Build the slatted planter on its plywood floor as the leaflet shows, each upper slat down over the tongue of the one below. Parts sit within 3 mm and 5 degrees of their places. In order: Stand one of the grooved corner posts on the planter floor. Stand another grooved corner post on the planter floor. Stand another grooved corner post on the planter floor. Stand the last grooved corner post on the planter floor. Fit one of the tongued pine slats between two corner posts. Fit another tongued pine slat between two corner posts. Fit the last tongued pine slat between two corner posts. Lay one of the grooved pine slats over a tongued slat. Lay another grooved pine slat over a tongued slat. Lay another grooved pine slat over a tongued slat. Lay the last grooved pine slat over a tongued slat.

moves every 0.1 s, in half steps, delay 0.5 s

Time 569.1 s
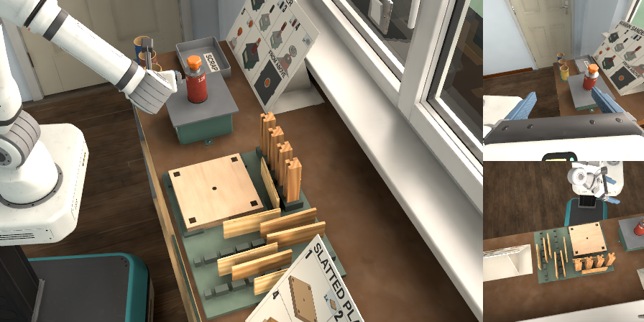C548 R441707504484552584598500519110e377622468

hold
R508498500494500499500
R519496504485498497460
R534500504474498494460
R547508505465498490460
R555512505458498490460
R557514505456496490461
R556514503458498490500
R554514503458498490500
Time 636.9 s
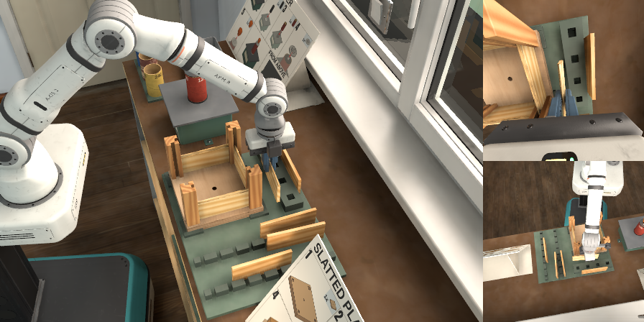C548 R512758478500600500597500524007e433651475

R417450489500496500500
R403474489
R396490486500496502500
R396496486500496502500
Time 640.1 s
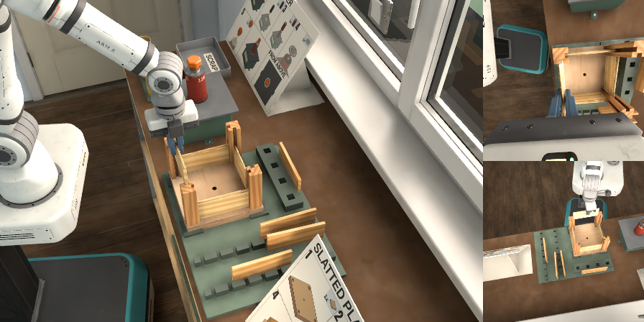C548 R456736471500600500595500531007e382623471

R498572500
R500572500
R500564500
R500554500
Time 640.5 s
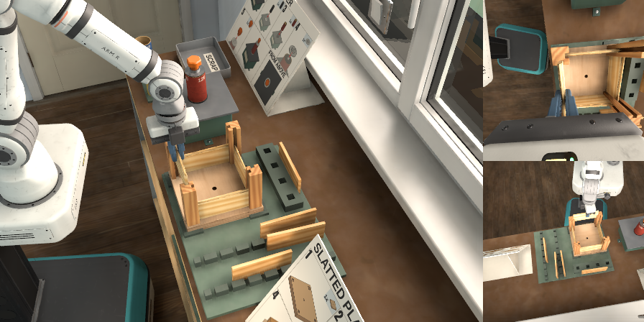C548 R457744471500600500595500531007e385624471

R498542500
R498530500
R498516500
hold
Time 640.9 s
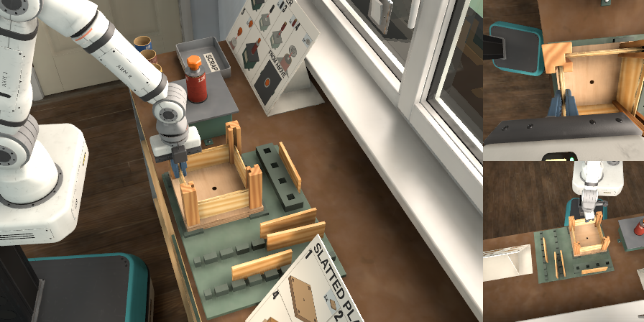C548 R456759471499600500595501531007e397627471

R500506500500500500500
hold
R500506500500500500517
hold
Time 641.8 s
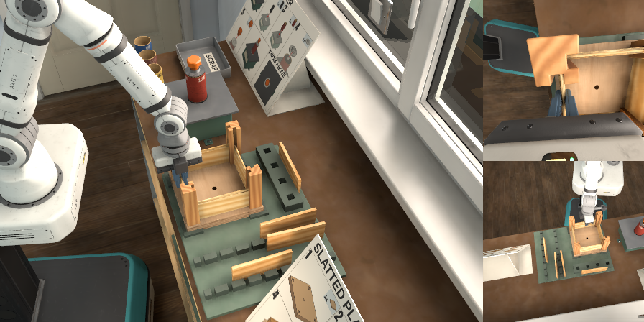C548 R456766471500600500595500531008e405631471

R500470500
R503442497500498500500
R522422490500484500500
R547418482500468500500
R571432472500454500500
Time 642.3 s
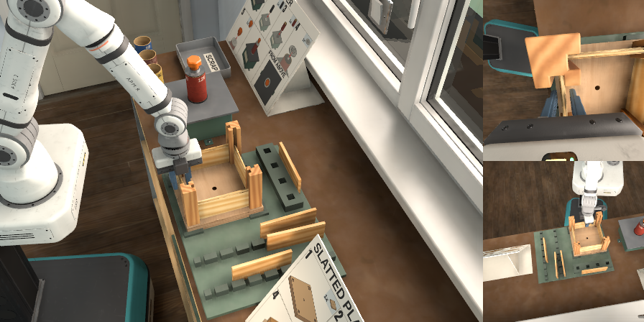C548 R456767471500600500595500531024e405631471

R583450468500444500500
R590466464500440500500
R590472466498438500500
R590476464498438500500
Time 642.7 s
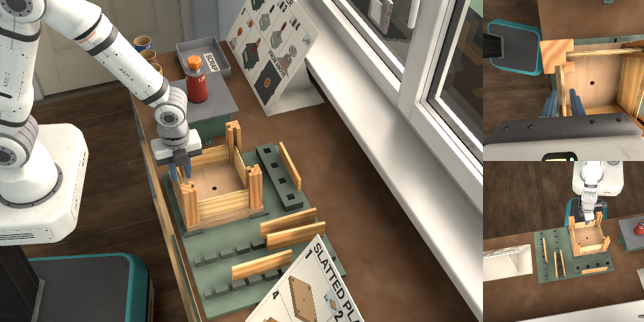C548 R458757470500600500593500536024e398628471

R590478466500438500500
R590484466500440498500
R590488464500440498500
R588496464500438498500
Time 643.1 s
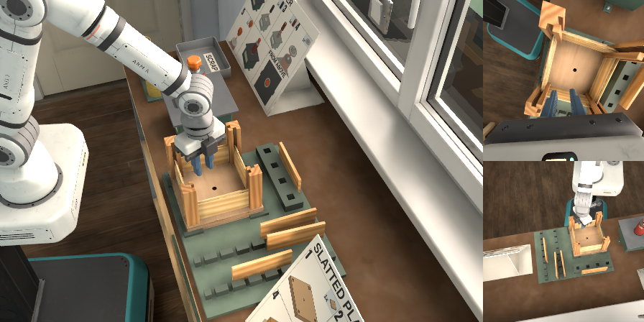C548 R474745464500600501574499568024e401629468

R588508464500438500500
R589528466500440500500
R583548469500444498500
R566572474500456498500
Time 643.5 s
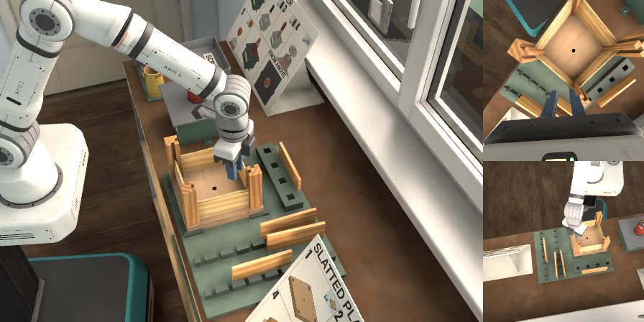C548 R493741456500600500537500593024e413636465

R543586481500470498500
R522578490500484498500
R508556498
R500526500498498499500
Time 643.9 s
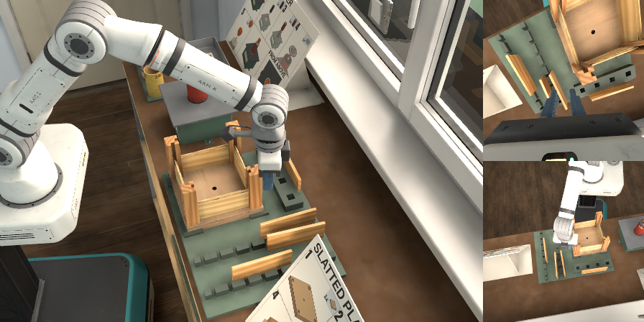C548 R512742449499600501493499600024e428647461

R500508500
R500500500500500500500
hold
R498502500
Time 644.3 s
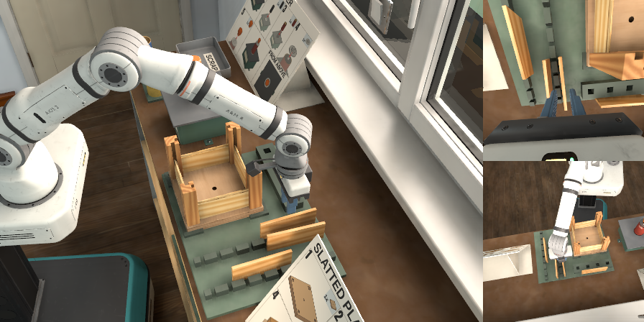C548 R522758445500600501470499595024e440660458

R500514502
R500528502
R502538501
R500540500
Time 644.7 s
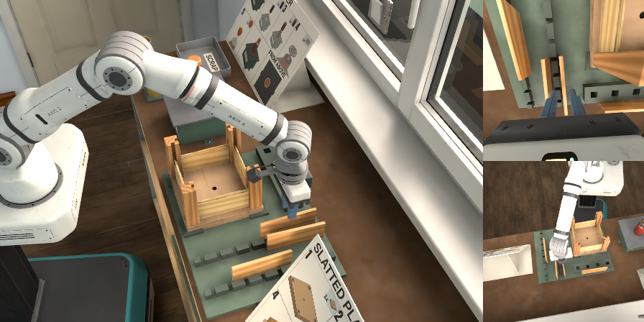C548 R523762445500600500469500595024e441661458

R498534500
R498526500
R500512500
R500504500
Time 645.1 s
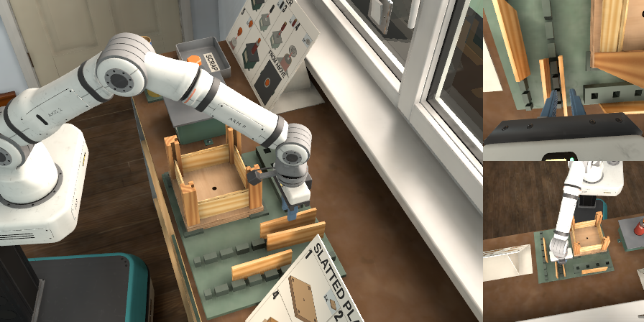C548 R523765445500600500469500595024e442662458

hold
R500500500500498500476
R500500500
hold
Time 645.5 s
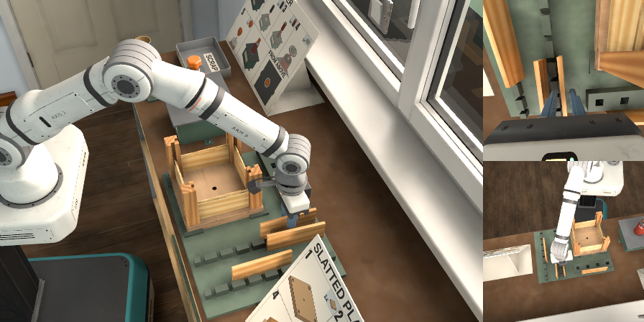C548 R523772445500600500469500595024e444666458

hold
hold
hold
R500494500
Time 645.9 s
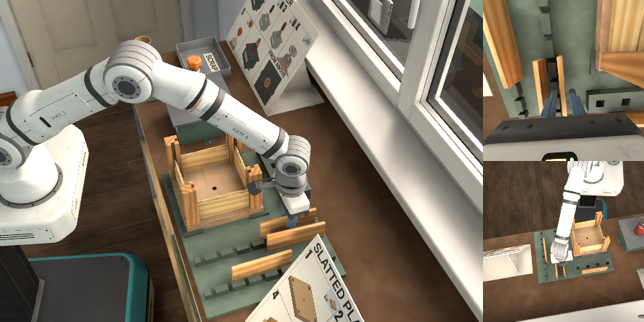C548 R523772445500600500468500595019e444666458

R500470500
R500442500
R498414500
R497402503
R490392509
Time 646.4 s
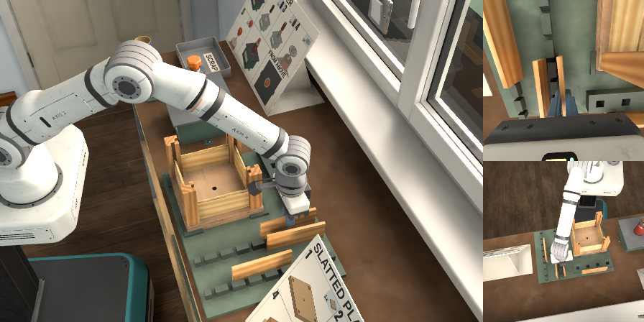C548 R523772445500600500468500595007e444666458

R481390517
R468396528
R456406539
R443422553
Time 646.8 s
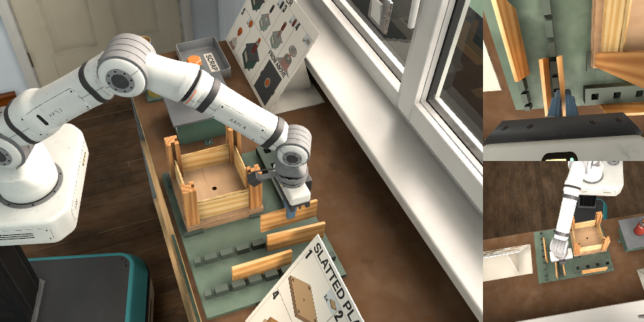C548 R523762445500600500468500595007e441661459

R431438564
R423458572500502500500
R419474575
R416488578
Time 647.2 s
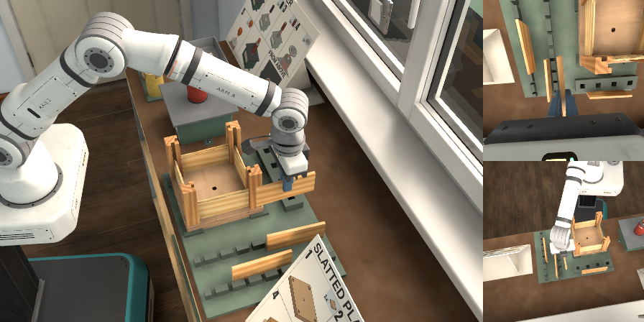C548 R519740448500600500468500595007e432650461

R416496578
R416500578
R416502578
R418506576
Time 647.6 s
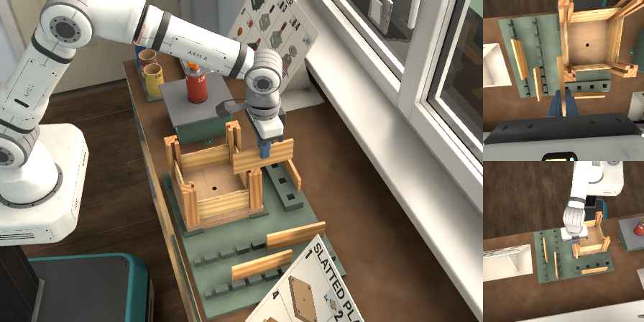C548 R505726461501600500468501595007e417638467

R421510573
R439516556
R461522534
R483518514
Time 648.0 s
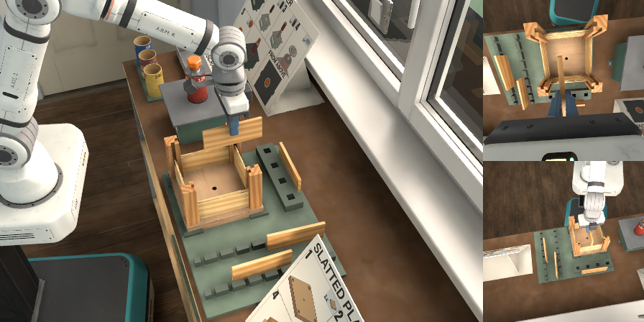C548 R488725478501600499469501595007e402630473

R495512505
R500508502
R502508500
hold
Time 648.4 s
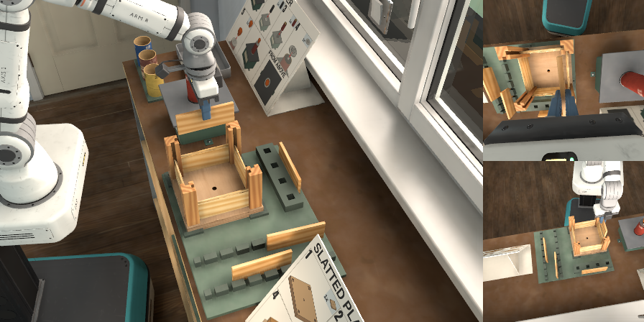C548 R472727492501600499469501595007e391626477

R500502500
hold
hold
hold
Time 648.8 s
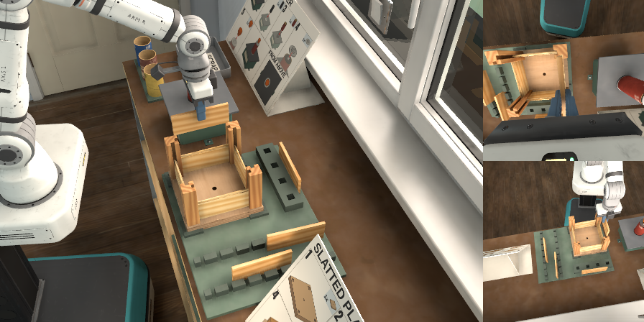C548 R470730494500600500469500595007e391626477

R498510500
R498520500
R500524500
R500522500
R500514500
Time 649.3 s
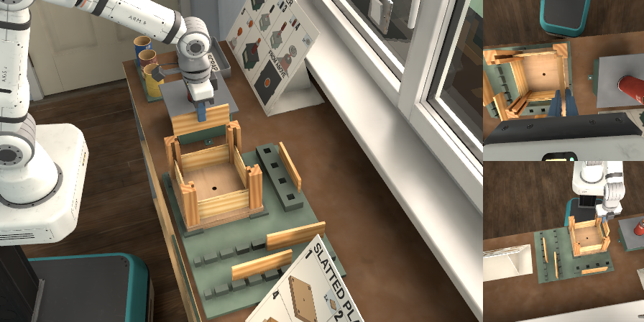C548 R470731494500600500469500595007e392626477

hold
hold
hold
R500524500
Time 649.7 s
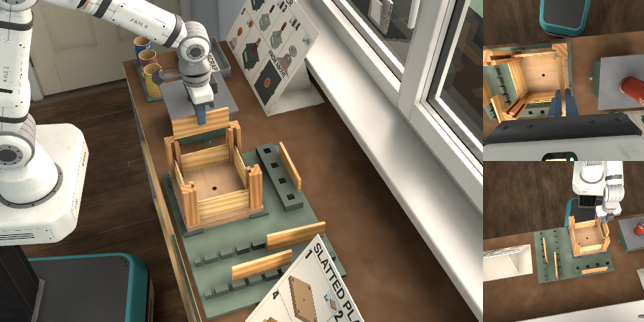C548 R470734495500600500469500595007e393626478

R500550500
R500562500
R498556500
R498544499
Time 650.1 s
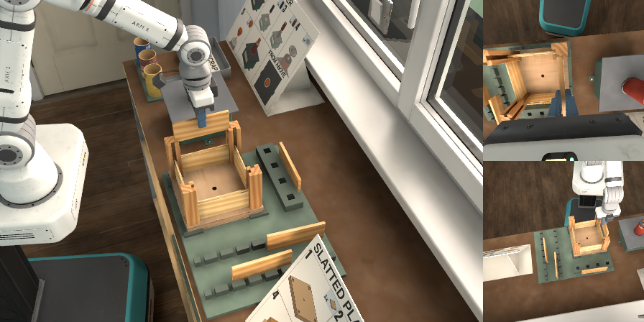C548 R470736495500600500469500595007e394627478

R500532500
R500518500
hold
hold
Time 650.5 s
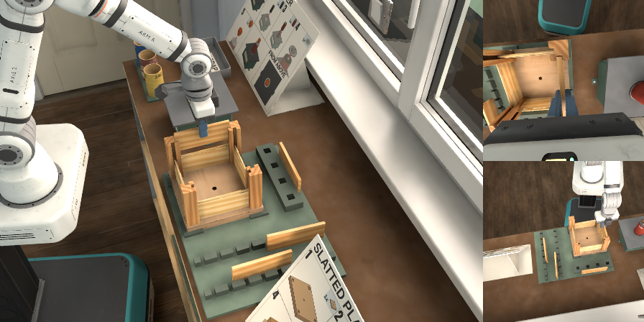C548 R470746495500600500469500595007e399629479

R500502500500502500517
hold
hold
hold
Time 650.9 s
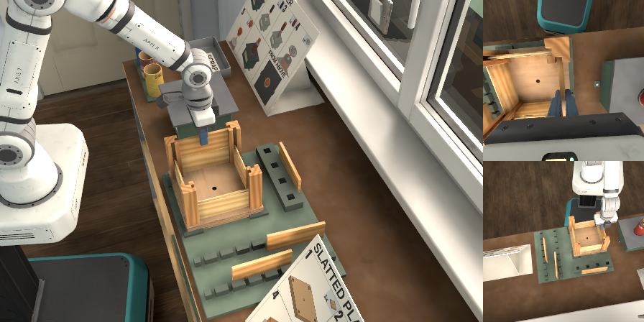C548 R470752495500600500469500595007e403630480

hold
hold
R500496498
R500472498
R501446494502500500500
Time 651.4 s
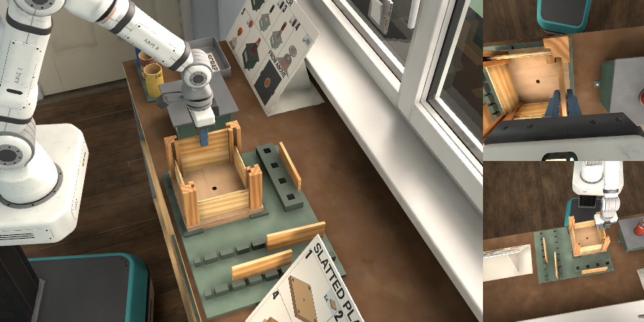C548 R470752495500600500470500595018e403631480

R515438468504500491500
R531450435506500482500
R542472410508500475500
R546492400509500471500
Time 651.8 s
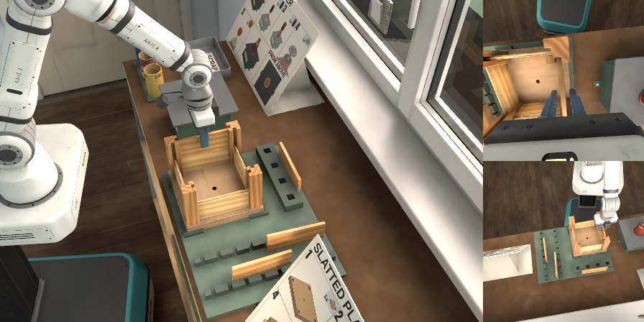C548 R470752495500600500470500595024e403630480

R545504398509500469500
R545510398507500471500
R543512405508500473500
R538514412506500474500
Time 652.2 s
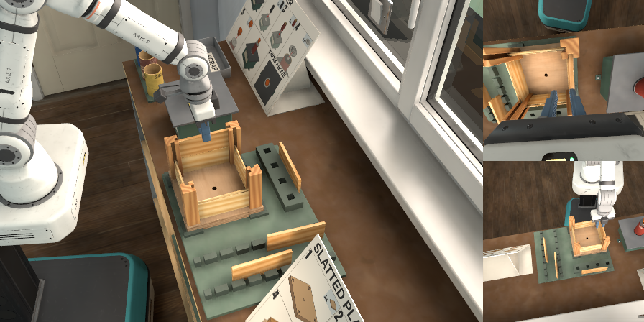C548 R473741488507600502470500595024e395627476

R533514422505500476500
R530512427505502480500
R529512431505502480500
R529514433505500480500
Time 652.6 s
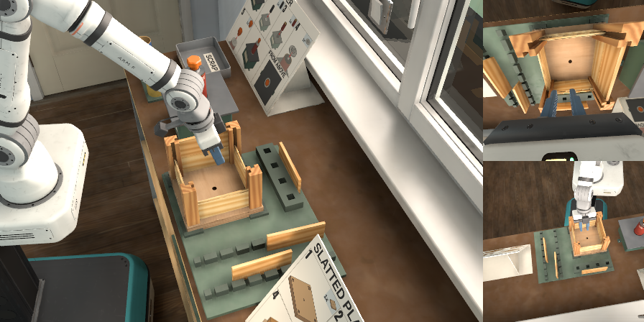C548 R482741467527596510469499595024e394627468

R529516433505500480500
R531518431505500480500
R534522422507500478500
R537526415508500475500
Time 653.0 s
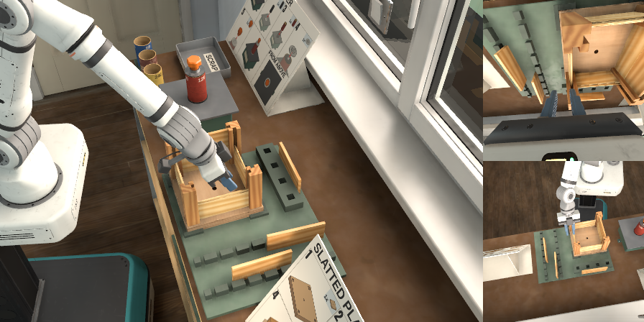C548 R490743450543589514469499595024e398629460

R538538412508500475500
R533546422506500476500
R522546447504500483500
R510538475
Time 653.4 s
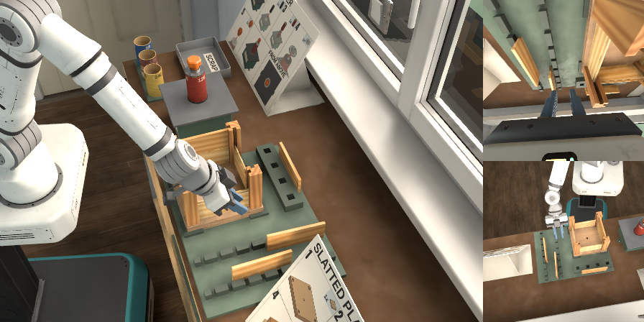C548 R496747436555582518469500595024e404632452

R502522493
hold
R500500500
hold
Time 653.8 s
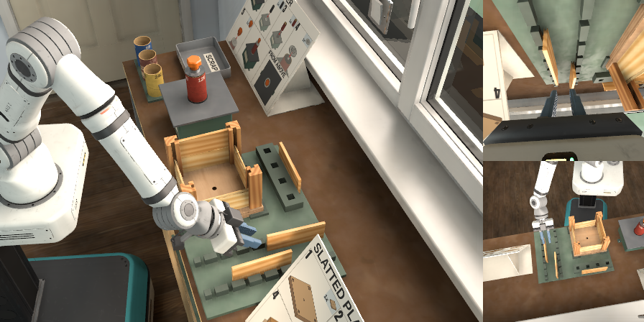C548 R503754418568570523469499595024e414642438

hold
hold
R502514501
R505528503
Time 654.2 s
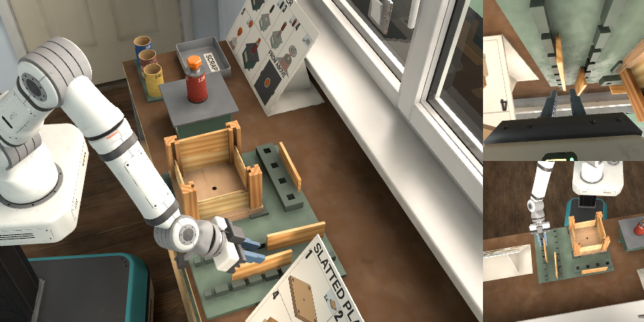C548 R505759415571567523469500595024e417646433

R503540503
R500540502
R499536502
R500526500
R500514500
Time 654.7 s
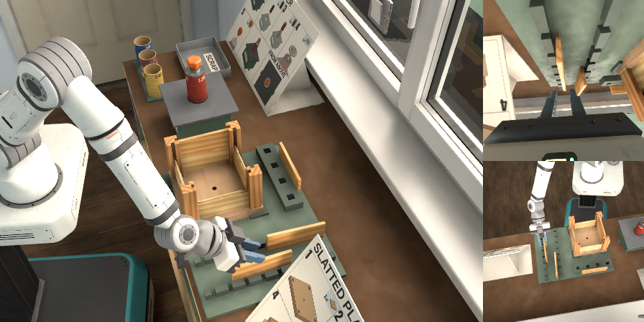C548 R505760415571567523469500595024e418647433

hold
hold
R500498500500498500476
hold
